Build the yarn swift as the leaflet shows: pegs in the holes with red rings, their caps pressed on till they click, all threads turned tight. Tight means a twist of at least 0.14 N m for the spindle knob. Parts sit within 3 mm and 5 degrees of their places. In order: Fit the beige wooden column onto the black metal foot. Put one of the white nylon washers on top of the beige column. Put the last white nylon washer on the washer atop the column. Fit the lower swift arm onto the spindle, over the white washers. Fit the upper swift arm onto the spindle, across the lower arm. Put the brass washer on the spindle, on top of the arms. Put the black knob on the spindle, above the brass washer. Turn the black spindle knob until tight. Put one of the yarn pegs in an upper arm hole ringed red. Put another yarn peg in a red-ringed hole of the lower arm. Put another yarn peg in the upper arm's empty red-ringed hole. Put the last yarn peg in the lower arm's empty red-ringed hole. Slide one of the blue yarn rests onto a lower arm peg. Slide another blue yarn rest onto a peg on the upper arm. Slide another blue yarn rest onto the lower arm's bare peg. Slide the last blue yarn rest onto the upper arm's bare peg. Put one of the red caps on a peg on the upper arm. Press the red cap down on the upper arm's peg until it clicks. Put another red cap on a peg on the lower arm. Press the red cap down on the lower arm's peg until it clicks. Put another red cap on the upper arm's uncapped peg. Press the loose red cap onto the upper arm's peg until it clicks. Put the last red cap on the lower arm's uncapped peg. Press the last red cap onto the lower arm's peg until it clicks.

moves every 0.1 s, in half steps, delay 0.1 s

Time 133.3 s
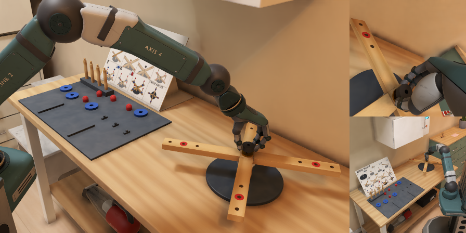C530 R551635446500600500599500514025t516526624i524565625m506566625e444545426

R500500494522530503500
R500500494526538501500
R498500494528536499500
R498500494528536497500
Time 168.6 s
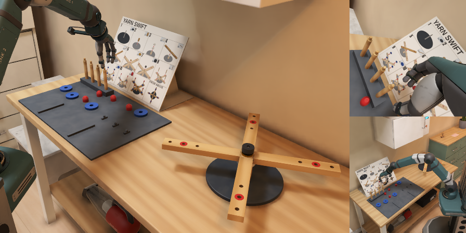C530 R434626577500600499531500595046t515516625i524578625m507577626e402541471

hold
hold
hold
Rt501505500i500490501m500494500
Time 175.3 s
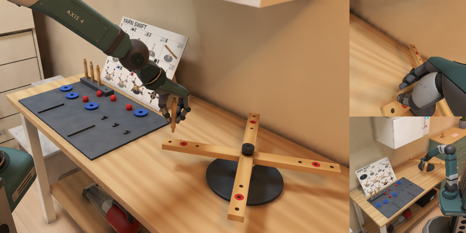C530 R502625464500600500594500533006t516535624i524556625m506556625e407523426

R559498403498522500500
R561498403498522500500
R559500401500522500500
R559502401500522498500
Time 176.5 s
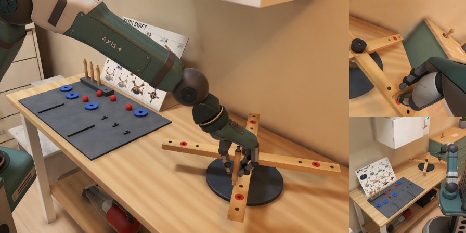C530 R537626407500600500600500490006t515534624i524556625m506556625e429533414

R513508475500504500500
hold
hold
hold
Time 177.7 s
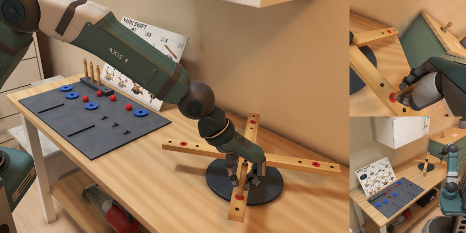C530 R539631403500600501599500487006t515534624i524556625m506556625e433536411

R500518500
R500516500
R500510500
hold
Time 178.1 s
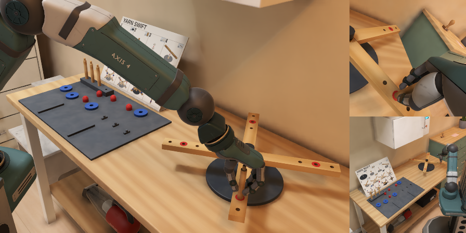C530 R539634403500600501599500487006t515534624i524556625m506556625e434537411

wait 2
Rt500503499i500499499m500498499
R500498500t501500500i500499500m500499500
Rt500498500i500502500m500502500
Rt500496500i500505500m500505500
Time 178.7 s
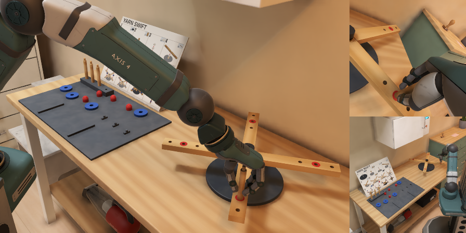C530 R539634403500600501599500487007t515534624i524556625m506556625e434537411

Rt500491500i501511500m500512500
Rt500493500i500510500
Rt500496500m500506500
Ri500502500
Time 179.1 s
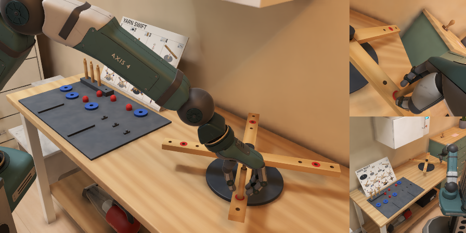C530 R539634403500600501599500487024t515527624i524565625m506566625e434537411

hold
hold
R500486500
R500464500
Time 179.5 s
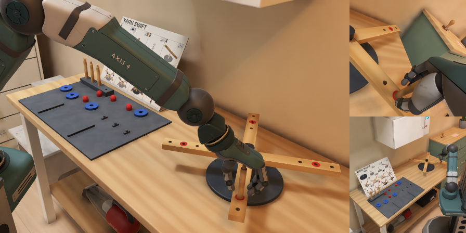C530 R539634403500600501599500487027t515526624i524567625m506567625e434537411

R498438500
R498416500
R496404506
R491406515500498500500
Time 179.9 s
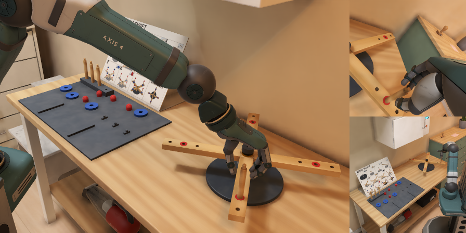C530 R539622403500600501599500487027t515526624i524567625m506567625e429533412

R478430537500494500500
R460466568500488500500
R447492587500484502500
R443504593500482502500
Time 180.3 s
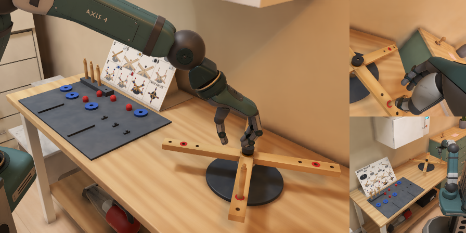C530 R532607413500600501600500494027t515526624i524567625m506567625e420528415

R443508593500480500500
R443508595500480500500
R441508597500480502500
R443510597500480502500
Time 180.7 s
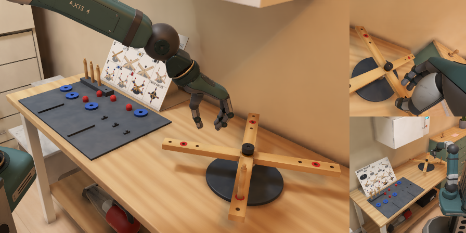C530 R520608432500600500600500508027t515526624i524567625m506567625e410524419

R443510599500478500500
R441510599500478500500
R441508599500478500500
R441508599500476502500
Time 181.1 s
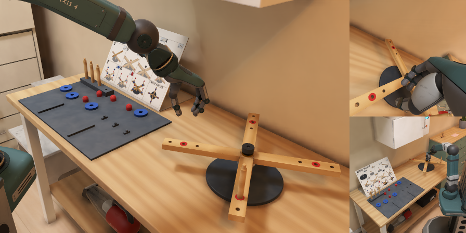C530 R507610452500600500597500524027t515526624i524567625m506567625e403522422

R441508599500476502500
R441508599502476500500
R441508599502476500500
R439510599500474502500
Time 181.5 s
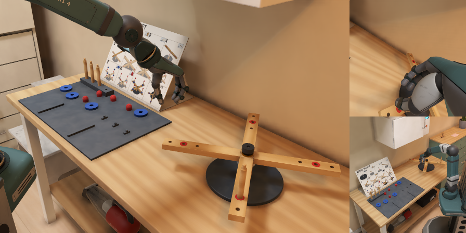C530 R495612472500600500591500541027t515526624i524567625m506567625e398521423

R439510601500474500500
R439510601502474500500
R439510601502476500500
R439508599500476502500
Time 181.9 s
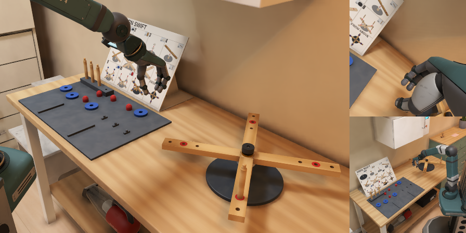C530 R483614492500600500581500558027t515526624i524567625m506567625e397521426

R439508599500476502500
R437510599502476500500
R437510599502476500500
R437508599500476500500
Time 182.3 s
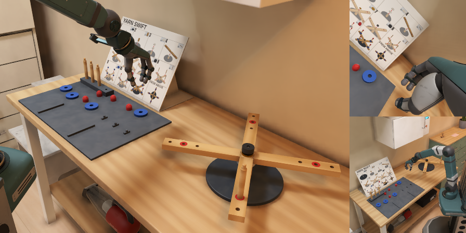C530 R471616512500600500569500572027t515526624i524567625m506567625e398522432

R437508599500476500500
R437510597502478500500
R437510597502480500500
R437508597502480500500
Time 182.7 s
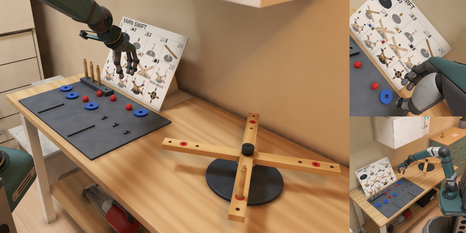C530 R458618532500600500556500583027t515526624i524567625m506567625e400525440

R439508597502480500500
R439510597502482500500
R437510597500482500500
R437510597500482500500
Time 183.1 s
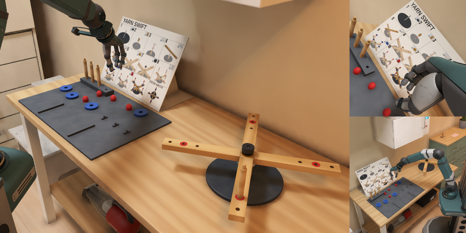C530 R447619550500600500545500589027t515526624i524567625m506567625e401529451

R439510595502484500500
R439510595502486500500
R439510593502486500500
R441512591502486500500
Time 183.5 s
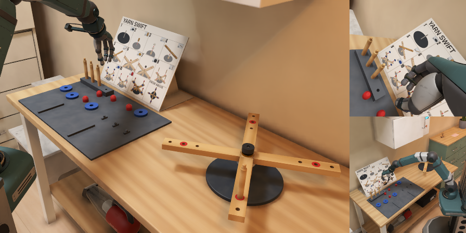C530 R433621573500600499532500595027t515526624i524567625m506567625e401536464

R448518581502488500500
R459530564502492500500
R474530541502496500500
R487514519502498500500
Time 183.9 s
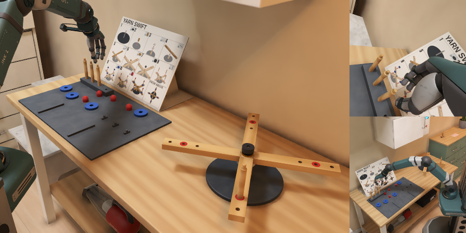C530 R423626588500600500524500597027t515526624i524567625m506567625e399546477

hold
hold
hold
R500524500
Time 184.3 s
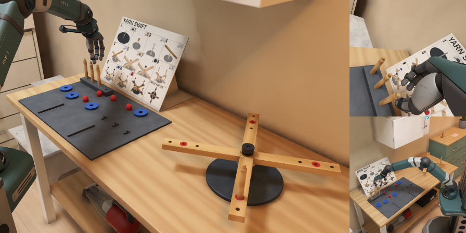C530 R422627589500600500524500597027t515526624i524567625m506567625e399548478

R500548500
R502562502
R500564500
R500560500
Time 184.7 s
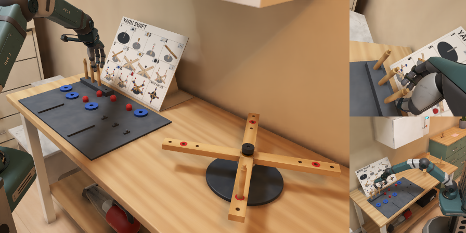C530 R422637589500600500524500597027t515526624i524567625m506567625e399550481

R500554500
R500542500
R500530498
R500516498
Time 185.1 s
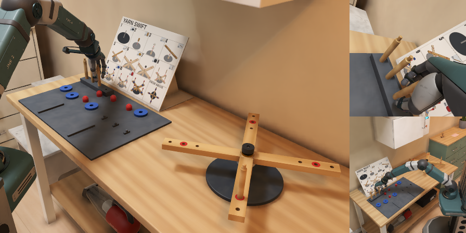C530 R422648589500600500524500597027t515526624i524567625m506567625e400554484

hold
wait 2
Rt500505500i500496500m500495500
hold
Rm500495500
